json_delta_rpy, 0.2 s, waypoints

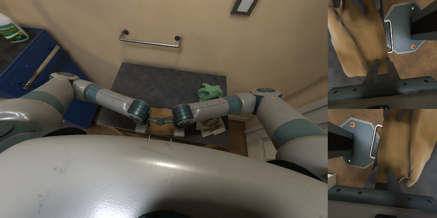R 296 -35 774, 0 0 -100, 100 8 0, 30. L 287 135 775, 0 0 -100, -100 0 0, 28. Base. Camera 114 10 1470, 41 6 -91, 15 -99 0

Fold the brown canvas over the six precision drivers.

{"left": {"position": {"x": -0.2, "y": 0.1, "z": 0.0}, "rotation": {"roll": 0.0, "pitch": 0.1, "yaw": 0.0}, "grip": 0.24}, "base": {"forward": 0.1, "left": 0.0, "turn_left": 0.0}}
